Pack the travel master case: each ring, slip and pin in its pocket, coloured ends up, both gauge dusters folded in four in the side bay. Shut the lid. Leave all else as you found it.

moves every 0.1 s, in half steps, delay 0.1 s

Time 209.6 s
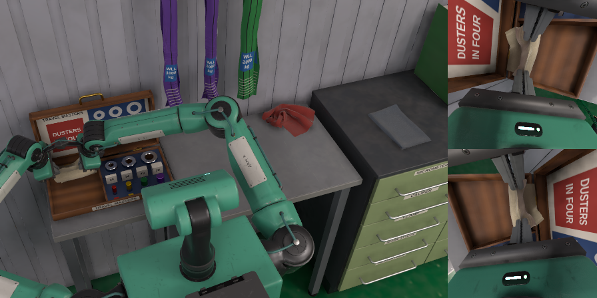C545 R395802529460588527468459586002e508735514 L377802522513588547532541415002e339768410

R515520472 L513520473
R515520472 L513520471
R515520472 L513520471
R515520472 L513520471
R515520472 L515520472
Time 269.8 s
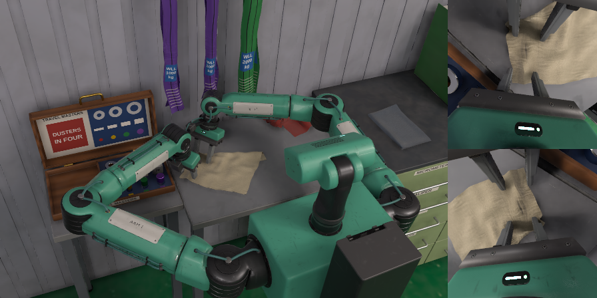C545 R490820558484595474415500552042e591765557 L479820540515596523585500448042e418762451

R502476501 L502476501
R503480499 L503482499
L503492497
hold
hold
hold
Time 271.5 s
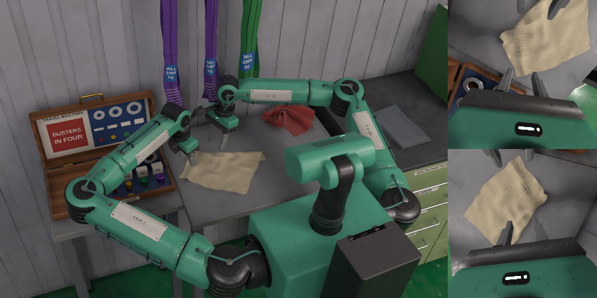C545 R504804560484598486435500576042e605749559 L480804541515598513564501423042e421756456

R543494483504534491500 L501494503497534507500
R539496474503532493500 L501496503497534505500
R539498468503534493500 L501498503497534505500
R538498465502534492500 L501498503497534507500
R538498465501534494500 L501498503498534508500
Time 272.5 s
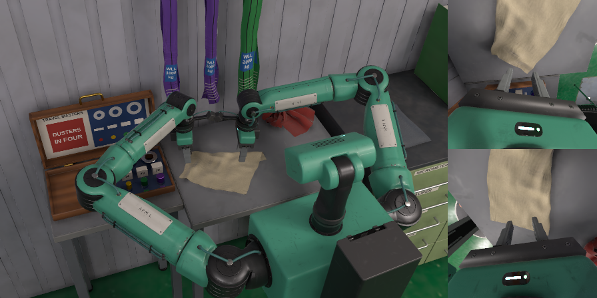C545 R523803545492600499494500600042e619736557 L479803543507600501506500400042e426754464

R501498450499536493500 L500498504502534505500
R501498450501536494500 L502498505502534505500
R500498452500532496500 L503498503502532505500
R500498458500528496500 L501498503500528504500
R500498467499520497500 L502498501501520503500
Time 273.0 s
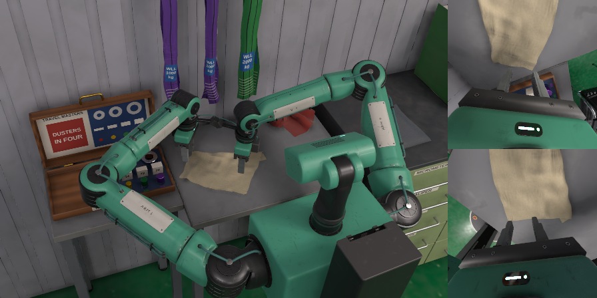C545 R524803533498600501526500597042e614729553 L479803545502600500474500403042e428755467

R501498478499512497500 L502498501501512503500
R502498490498506499500
hold
L503498499500500500500
hold
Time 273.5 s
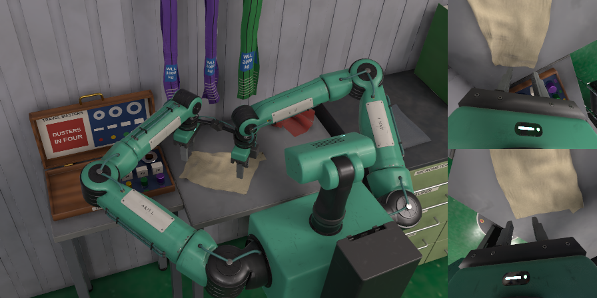C545 R524803528500600500536500593042e611727552 L479803545500600500464500407042e428755468

R501500498 L501500498
R503506499502496501500 L502506496
R503516499502492501500 L503516493e498506499
R504534502500488500500 L503534488e495510496
R505550503500484500500 L501550487
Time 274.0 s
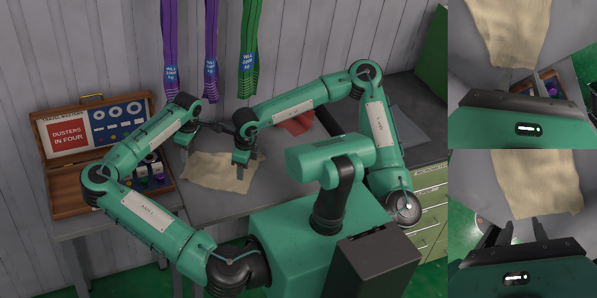C545 R524805528500600500533500595042e611728552 L480805544500600500464500407042e428755468

R505558503500484500500 L501558487
R504556500500488500500e490528511 L502556490
R505542498 L503540495
R503524497 L502524496
R503510499 L503510499
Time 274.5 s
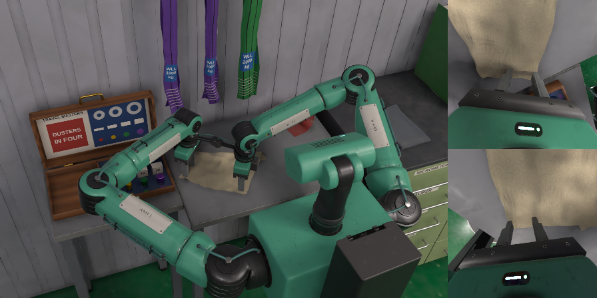C545 R525819529500600500523500597042e609735555 L480819542500600500464500407042e426761466

hold
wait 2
R501500498 L501500498
R501506498 L501506498
R503510499 L501510498
R503508499 L503508499
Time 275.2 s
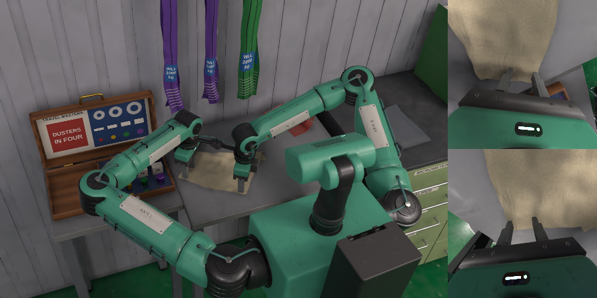C545 R524821529500600500523500597042e608736555 L480821542500600500464500407042e426762466

R503506499 L503506499
hold
R503504499 L501504498
hold
L501502498
R503502499
R503502499500500500490 L501502498500500500490
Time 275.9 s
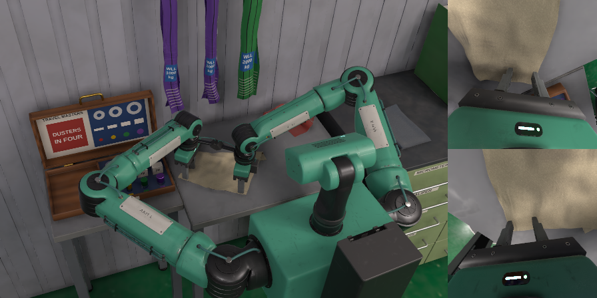C545 R524821529500600500523500597042e608737556 L480821542500600500464500407042e426763466

R503502499500500500490 L501502498500500500490
R503502499500500500490 L501500498499500502490
R503502499500500500490 L501500498499500502490
R503502499500500500490 L502502501500500500490
R501502498500500500490 L503502499500500500490
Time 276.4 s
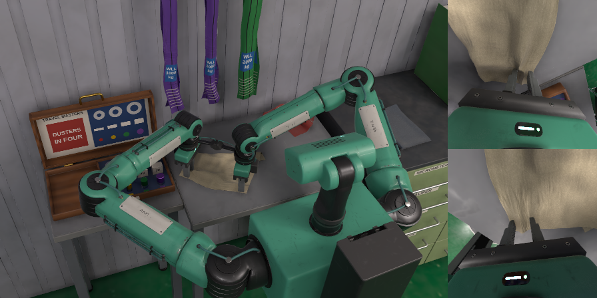C545 R525821529500600500523500597022e609737556 L480821542500600500464500407022e426763466

R501502498500500500490 L501502498498500499491
R503502499500500500492 L501502498498500499494
R503504499500500500494 L501502498500500500495
hold
R503502499
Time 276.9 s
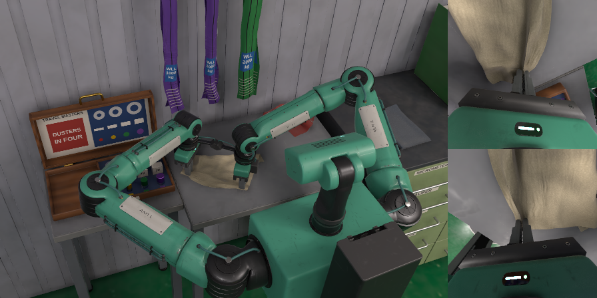C545 R524821529499600500523500597003e608737556 L480821542501600500464500407003e426763466

hold
R503502499500500500495
hold
hold
hold
R503504499
hold
R503502499
hold
hold
hold
hold
hold
R503504499
hold
hold
R503502499
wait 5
R503504499
hold
hold
R503502499
hold
hold
hold
hold
R503504499
hold
R503502499
hold
hold
hold
R503504499
hold
R503502499
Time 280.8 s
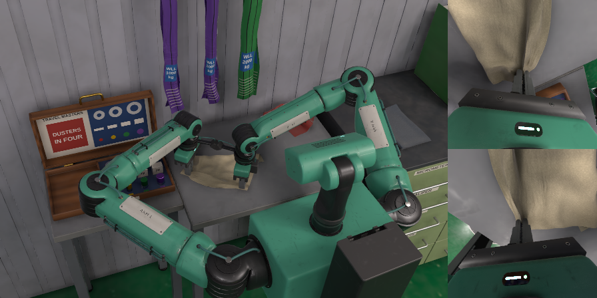C545 R524821529499600500523500597002e609737556 L480821542500600500464500407003e426763466

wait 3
R503504499
hold
hold
R503494497 L503492499
R505484498498504499500 L503480499499496502500
R506462496500506500500 L503460499499494502500
R509442495500508500500 L505442498500492500500
R513432491500508500500 L507430494502492501500
R515428491500506500500 L510426493501494503500e508460502
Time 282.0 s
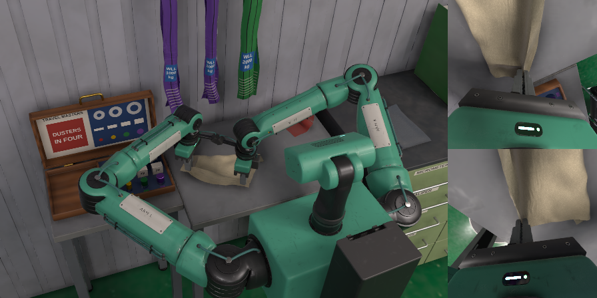C545 R525814528500600500527500596002e611733555 L480814542500600500467500405002e426760466

R518426491 L510426492502496505500
R520426490 L513424491502498505500
R521428488e523466484 L514426489502498505500
R520428490501498498500 L514426489501498507500
R521428488 L515428487501498507500
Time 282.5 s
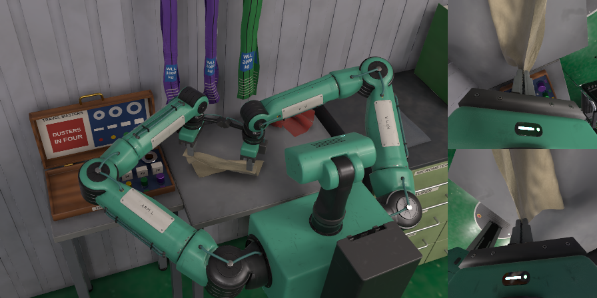C545 R530794526499600500529500596002e618724551 L483794540497600502471501404002e428750466

R522430486 L517428488501498507500
R526430486 L519428487501500507500e520458505
R531432486 L525430485502500505500e522452504
R536434484 L530432483502500505500e525440498
R537436482 L532434484502500505500e528438497
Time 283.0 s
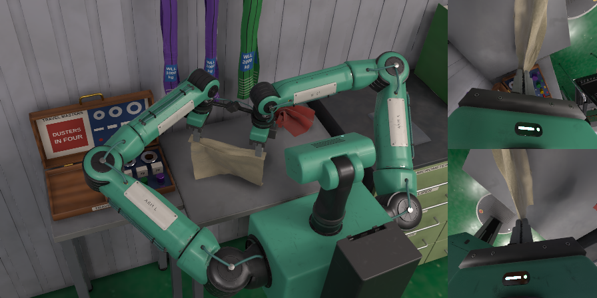C545 R536775522499600501528499596002e626716546 L488775536491600503472500404002e433738467

R537440482 L532440484502500505500e530442496
R534448485 L526448486502500505500e530442492
R526462488 L518460491500500504500e525456494
R518476491 L511474494e516476499
R509490495
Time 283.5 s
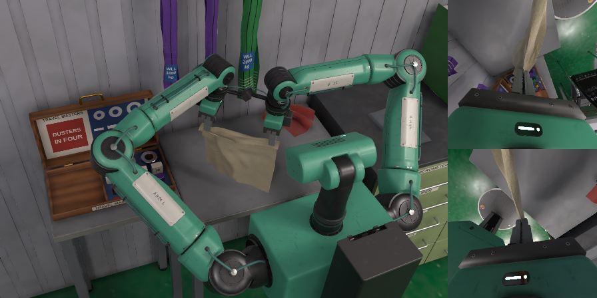C545 R544761519499600501528499596002e634711542 L496760533487599504472500404003e440723465

L498498499
hold
hold
R503500497
hold
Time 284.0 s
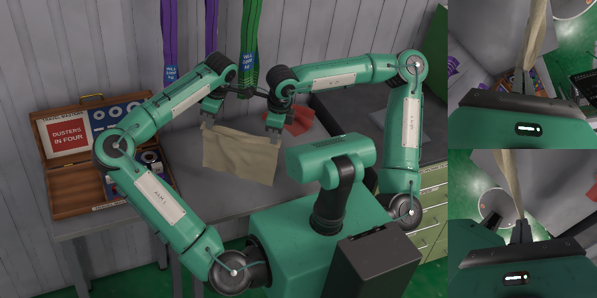C545 R545760518499600501528500596002e634711542 L497759532488599504472500404003e441721464

hold
hold
hold
hold
hold
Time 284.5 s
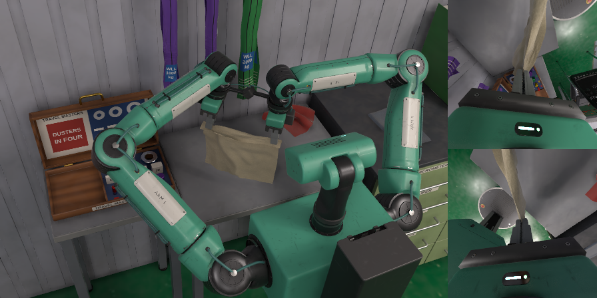C545 R545759518499600501528500596002e634711542 L497759532487599504472500404003e441721464

hold
hold
hold
hold
hold
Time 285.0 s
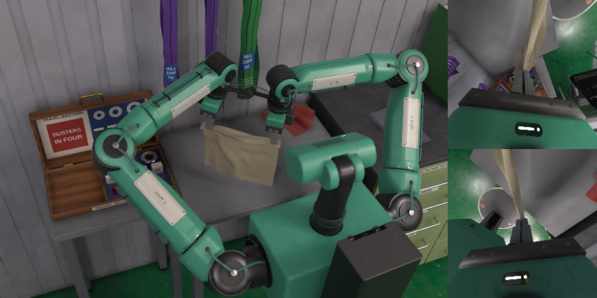C545 R545759518499600501528500596002e634711542 L497759532487599504472500404003e441721464

hold
hold
hold
hold
hold
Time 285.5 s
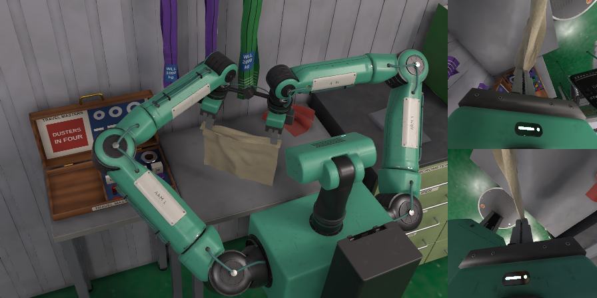C545 R545759518499600501528500596002e634711542 L497759532488599504472500404003e441721464

hold
hold
hold
hold
hold
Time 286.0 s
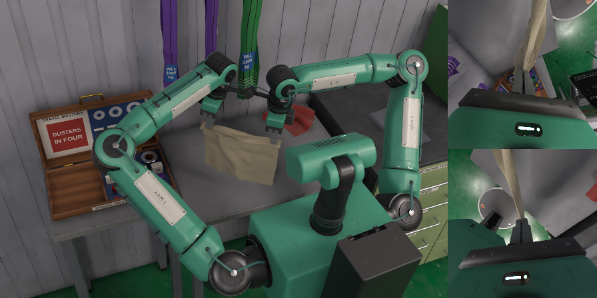C545 R545759518499600501528500596002e634711542 L497759532488599504472500404003e441721464

hold
R503506499 L497508501501500503500
R502516501 L497516501
R501530503 L499530502501500503500
R502542505498500499500 L502542505503500503500
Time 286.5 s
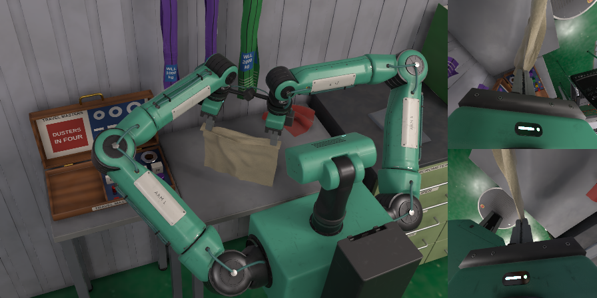C545 R545762518499600501528500596002e634711542 L497761532487599504472500404002e441722465

R505548513 L505550513502500505500
R509550524e508524517 L509550524
R512548532e510524516 L511546534500500504500
R514542537 L511542538502500505500
R515542540 L513542539
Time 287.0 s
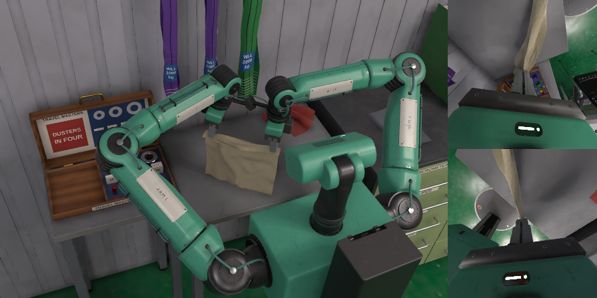C545 R546774525500600500528500596002e636717546 L499774538483599504472500404002e442726470

R513542539 L513540539501500503500e522514532
R513542539 L511542538501500503500
R513540539 L511540538503500503500
R515540540 L512538541503500503500
R514538542 L514536542
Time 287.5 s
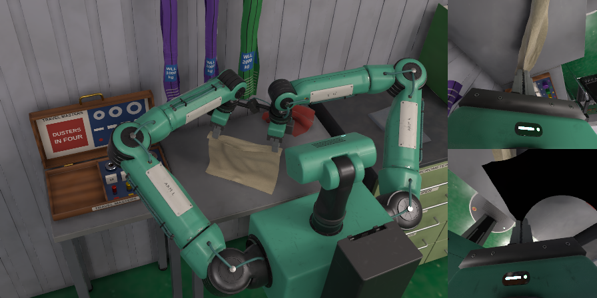C545 R549785536500600500528500596002e640724550 L502785549481598505472500404002e447730479

R515536544 L514534542
R515536544 L511534543
R513534543e512522508 L513532543
R513534543e510520507 L513532543
R515532544 L513530543
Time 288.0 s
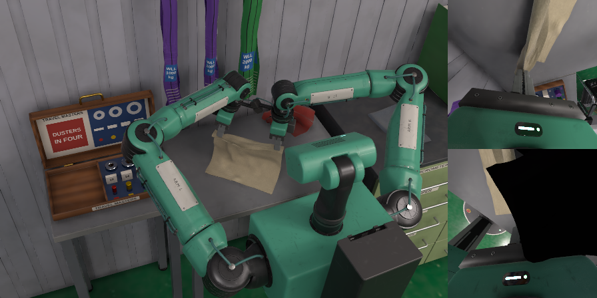C545 R553794548500600500528500596002e645731553 L506794562480598506472500404002e454736488

R515534544 L514530542
R514532542 L512528541e535518529
R512526536 L510526535
R509518524 L506516525
R505512513 L503510512
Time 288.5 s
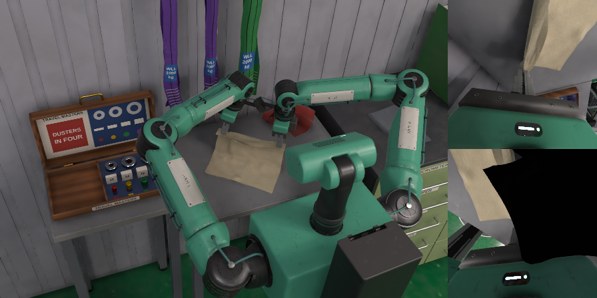C545 R556802559500600500528500596002e648737554 L509802573480598505472500404002e462741496

L500504504
R500500500
hold
L499498497
hold
R499498493 L498498495
R497500488 L496500489500502500500
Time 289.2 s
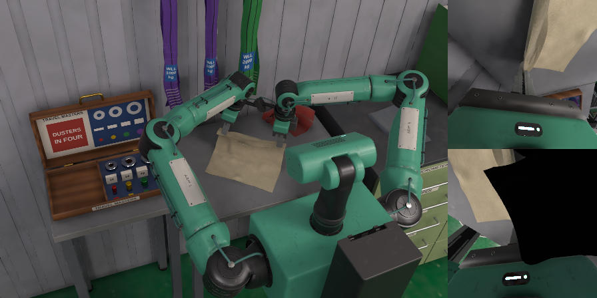C545 R557803561500600500528500596002e649738555 L509803574480598506472500404002e464743497

R492500479500502500500 L493500481499504497500
R490502469 L490502473498504495500
R488504464500504500500 L488506468498504495500
R489504462500506500500 L487508465499504493500
R489508462 L489508466497504492500
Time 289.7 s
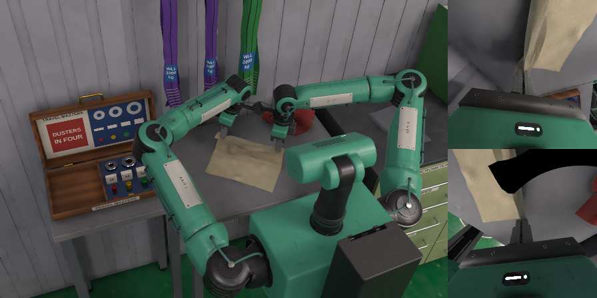C545 R555804555500600500530500595002e647738555 L508804569483598505469500405002e459743494

R489510462498504499500 L488510468496504494500
R489512462e477494502 L488512468498504495500
R490512465501504498500 L490512469498504495500
R490514465 L490514469498502495500
R490516465500504500500 L490518469498502495500e476510485
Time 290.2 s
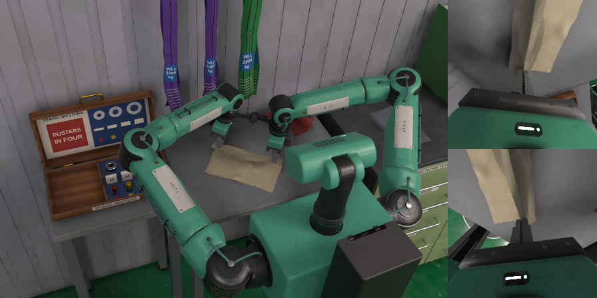C545 R552807545500600500533500594002e642736555 L505807561490599504466500406002e450746489

R489518466 L491522472496504494500e478512485
R490522469500504500500 L492522474497504492500
R493526472 L494526480497502492500
R495528478500502500500 L495528487498502495500
R497530488 L499530493498502495500
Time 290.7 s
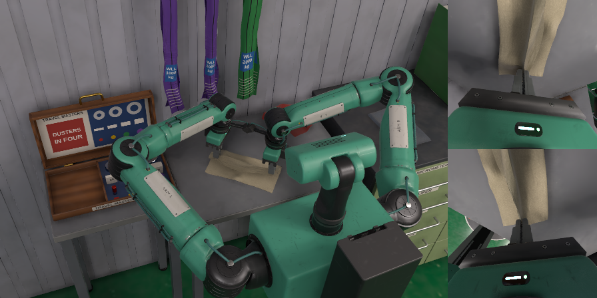C545 R549813537500600500536500593002e637737556 L503814554496600502464500407002e444749485

R500530496 L501526498
R501522498 L500518500499500497500
R501512498 L501510498
R501504498 L501504498
L501500498500500500500
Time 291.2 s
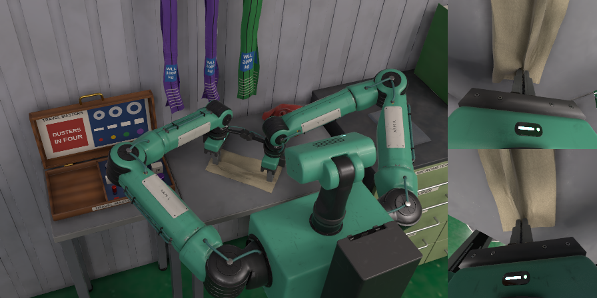C545 R548820536500600500536500593002e635740558 L503820554500600500463500407002e442754485

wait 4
L498498499
hold
hold
hold
R501500498 L498500499
R501502498500502500510 L499502497500500500507
R501502494500502500509 L498500495
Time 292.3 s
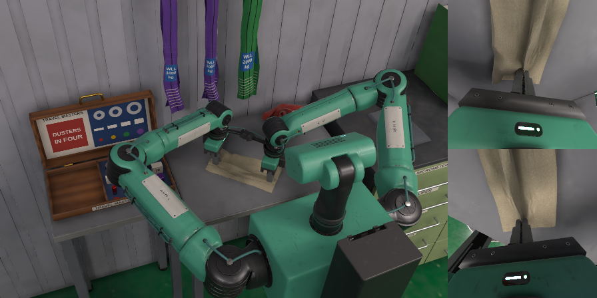C545 R548820536500600500536500593002e635740558 L503820554500600500463500407002e442754485

R500500491500500500507 L499498493500500500507
R496498489 L498498490
R496498489500500500510 L498498490500500500507
R496498489 L498498490
R496498489500500500509 L498498490500500500507
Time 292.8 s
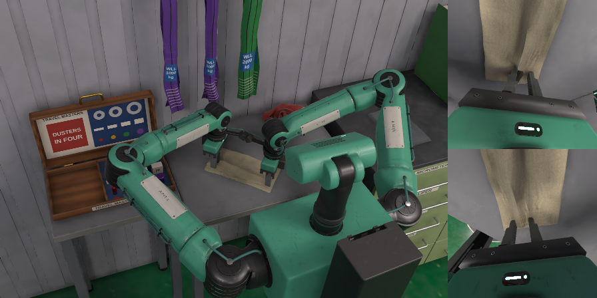C545 R548821534500600500537500593027e633740558 L502821553500600500463500407023e441754483

R496498489 L498498490
R498498490500500500508 L497498492502500501507e497496497
R498498490 L497498492e497496497
R498500490 L498498490500500500500e497498497
R499500493
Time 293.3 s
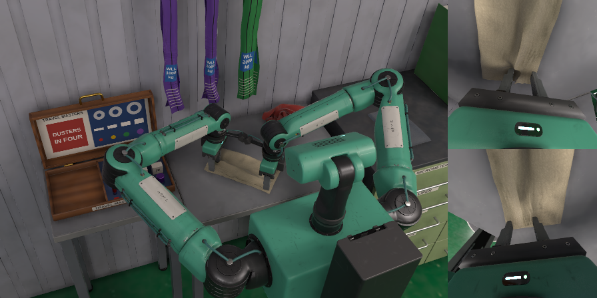C545 R547821532500600500537500593044e632740558 L501821551500600501463500407037e440753482

R500496496 L499496497
R501486498 L501488498
R501476498 L501476498
R500464500 L501464498
R500456500e504476491 L501456498
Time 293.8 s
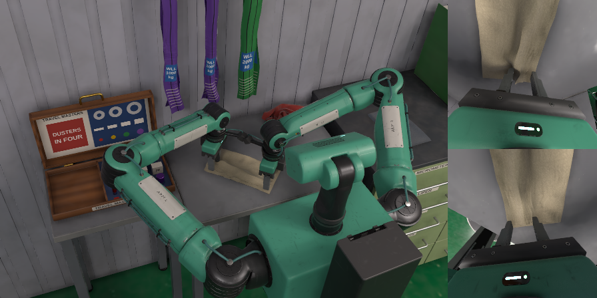C545 R546818531500600500537500593044e632739558 L501818550500600500463500407037e439752481

R499454497 L501452498
R499456497 L501454498
R501472498 L501472498
hold
hold
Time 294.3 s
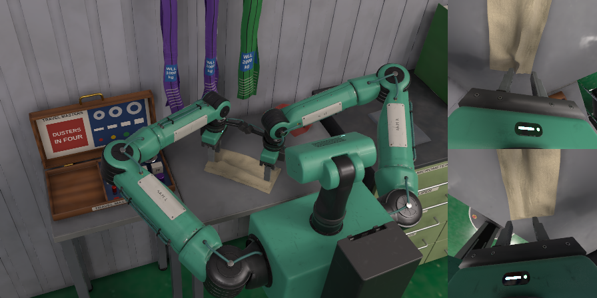C545 R546808531500600500537500593044e634733555 L501808550500600500463500407037e440748480

hold
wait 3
R499500497
hold
hold
hold
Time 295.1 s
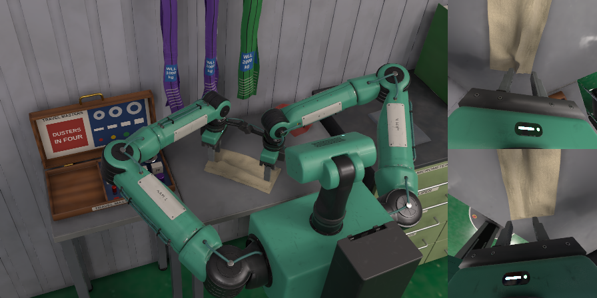C545 R546808531500600500537500593044e633733555 L501808550500600500463500407037e440748480

R503496503500496500500 L503496495500496500500
R504494506501490503497 L504494491501492498500
R508492512501482503500 L508492484499484497500
R510488520500476504500 L509488476498474495500e495492491
R512486526501470507500 L512486470498470495500e491488485
R514486526501468507500 L514486469498468495500e490490484
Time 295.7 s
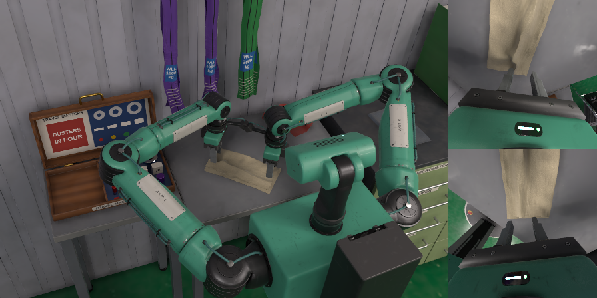C545 R547807534498600500525501597041e637735556 L502806547502600500475500403037e439747479

R513488524501466507500 L518488471499466493500
R510490522501466507497 L520490472501466494500
R506494520498468508500 L525494474501466494500
R502498519498468508500 L532496478502466492500
R501500516498466508500e519520502 L537498477502468492500
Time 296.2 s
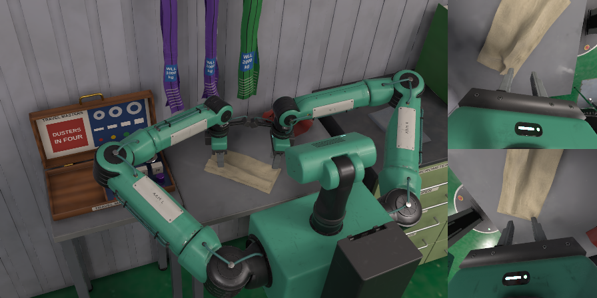C545 R550804541491600499494501600038e646740556 L507804540508600501506501400037e436744475

R501498516498466510500e520518500 L535498477502468492500
R501498516498468510500 L535498477502466492500
R501498516498468510500 L536498479502466492500e503488499
R502500514498466508500 L538500480502468492500
R501500512498466508500 L537500482503468495500
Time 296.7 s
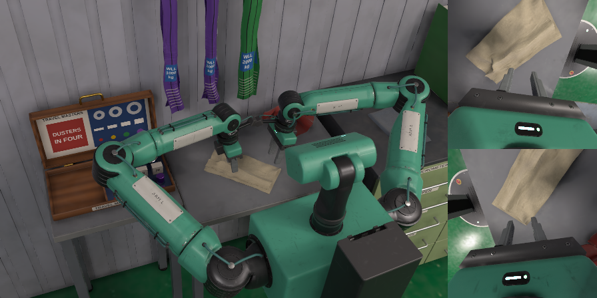C545 R551804546484598493464501593038e652745556 L517804534514599507537501407037e436742474

R499504506497468507500 L537504486503466495500
R499506502496468505500 L537506491504466495500
R498508499496466505500 L538508493504466495500
R498508499496466505500 L539508496504466495500e527484519
R499510497496466505500 L540508494503466497500e528480520
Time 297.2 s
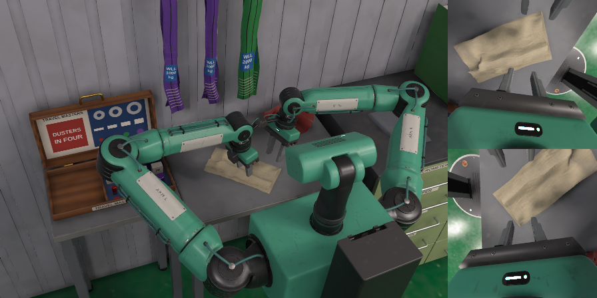C545 R551806548482597484436501577038e653751557 L527806531516598514564501423037e440739476

R498508499496466505500 L540508494503466497500e530482521
R498508499496466505500 L537508495504466495500e530486521
R496512498496468505500 L536514494504468495500e529490522
R495530496496472505500 L530530496504470495500e530496525
R494548493497476503500 L522546499503474497500e525510527
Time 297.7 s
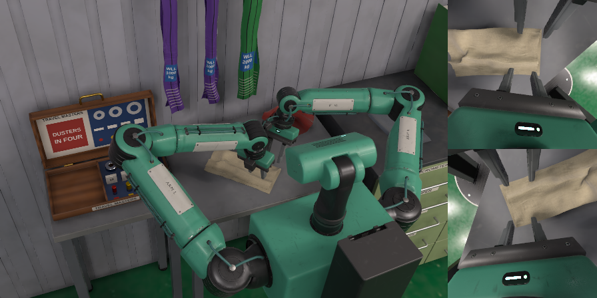C545 R550809548484595475415500553038e651756559 L538809531514596522584501446037e448734482

R494546493497482501500 L513544501503484497500e514520522
R495530496497490501500 L506530501503492499500e509516515
R497514497 L501514498e503510508
Le501504503
hold
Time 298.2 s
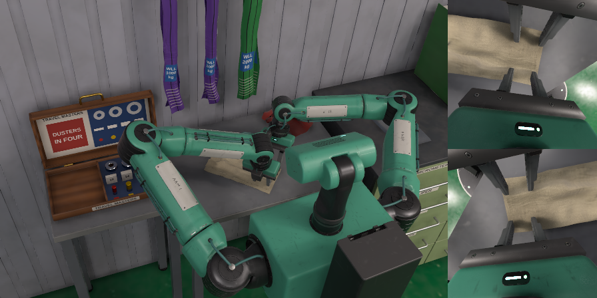C545 R549818548487594470409500541038e649762560 L541818531512596526591500459037e453736487

hold
L500500500
R496504500 L498504504
R495508502 L497510507
R496510500 L497510505
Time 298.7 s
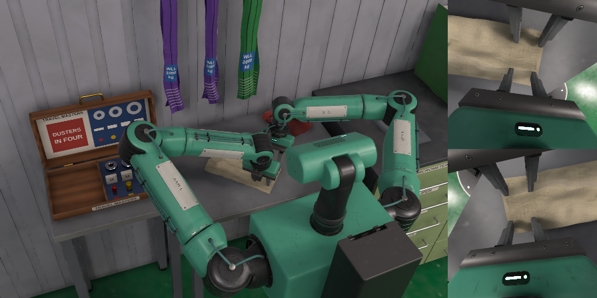C545 R549819548487595470409500541038e649762560 L541819532512596526591500459037e453736487

R498510499 L499510502
R499506497 L501506498
R499506497 L501504498
hold
R499504497
hold
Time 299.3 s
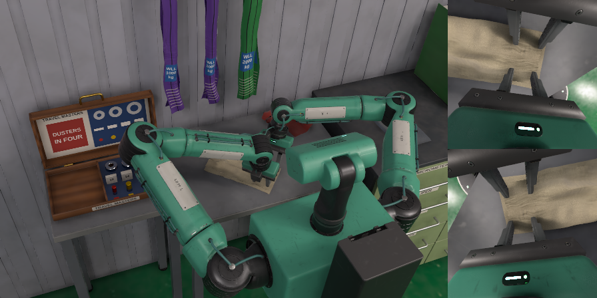C545 R548820548487595470409500541038e648763561 L541821533512596527591500458037e453738488

R499502497500500500490 L498504499500498500490
R501502498500500500490 L498504499500500500490
R501502498500500500490 L499502497500500500490
R501502498502500501490 L501502498500500500490
R499504497502500501490 L501502498500500500491
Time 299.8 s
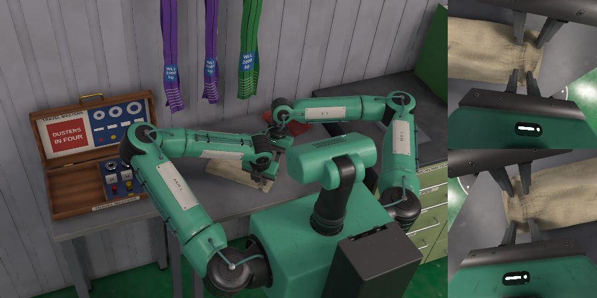C545 R548820548487595470409500541019e648763561 L541821533512596527591500459018e453738488

R499502497500500500491 L499504497500500500491
R499502497500500500491 L499504497500500500495
R498502499500500500495
R501504498 L499502497
R501504498
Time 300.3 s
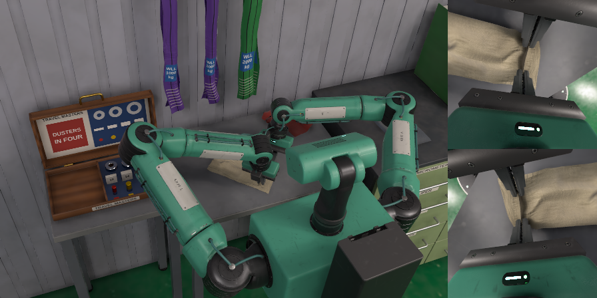C545 R548820548487595470409500541002e648763561 L541821533512596527591500459002e453738488

hold
L499504497
R501502498
hold
hold
R499504497
L499502497
hold
R501502498
L499504497
hold
R501504498
hold
hold
hold
hold
hold
hold
L499502497
hold
hold
R501502498 L501504498
hold
R501504498
L499502497
hold
L499504497
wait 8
L499502497
hold
R501502498
L501504498
R501504498
hold
L499502497
hold
L499504497
hold
hold
R501496498 L499496497
R501488498 L499488497
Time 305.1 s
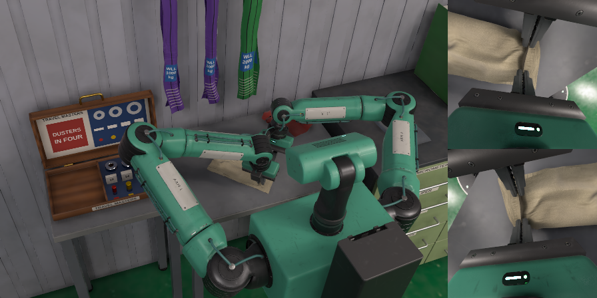C545 R548820548487595470409500541002e648763561 L541821533512596527591500459002e453738488

R499480497 L501480498
R499474497 L501476498
R499476497 L501476498
R501480498 L499480497
R501488498 L498488499
